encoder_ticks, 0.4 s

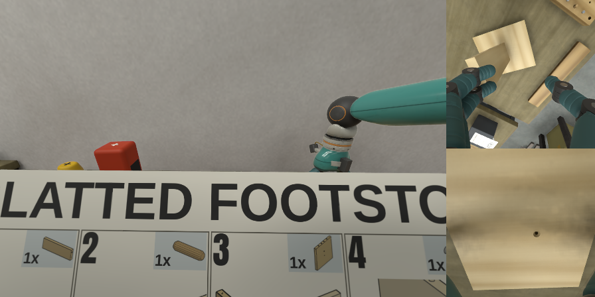R joints 71 46 -69 59 81 -75 106, 572 -281 775, 0 0 -100, 19 -98 0, 126, tips 0 -102 125, 12 101 130, -12 102 129. L joints 138 121 -118 125 -78 92 -124, 305 436 1060, 7 0 -100, -89 -46 -7, 61, tips 0 40 145, 12 -39 147, -12 -39 147. Torso joints 478. Base. Head 0 22. Camera 201 0 1069, 93 0 -38, 0 -100 0
2855,2567,1263,2722,2965,1200,3259,126,0,-102,125,12,101,130,-12,102,129,3620,3423,707,3468,1161,3094,634,61,0,40,145,12,-39,147,-12,-39,147,478,0,0,2048,2049,2299

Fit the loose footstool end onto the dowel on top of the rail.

2848,2555,1261,2705,2959,1212,3253,126,0,-102,125,12,102,128,-12,103,128,3620,3423,707,3467,1161,3093,634,62,0,39,145,12,-39,147,-12,-39,147,478,0,0,2048,2050,2299
